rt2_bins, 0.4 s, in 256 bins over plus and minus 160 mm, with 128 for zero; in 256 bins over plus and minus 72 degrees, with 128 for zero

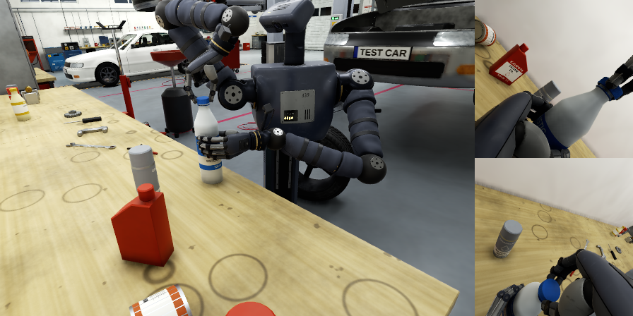R 258 -322 279, 0 0 -100, -16 -99 0, 27, tips 14 24 124, 23 67 125, 6 66 125, -10 43 56, -22 42 51. L 253 -324 158, -42 -90 5, -91 42 -5, 51, tips 16 -14 124, 21 -81 125, 5 -80 125, -12 -79 121, -28 -79 109. Camera 1066 -280 456, -91 6 -42, 8 100 -5

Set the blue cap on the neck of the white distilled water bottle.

0 128 128 128 128 128 96 170 124 96 140 130 147 134 128 145 135 128 128 128 128 128 128 128 128 128 128 128 128 157 128 128 128 128 128 128 128 128 128 128 128 128 128 128 128
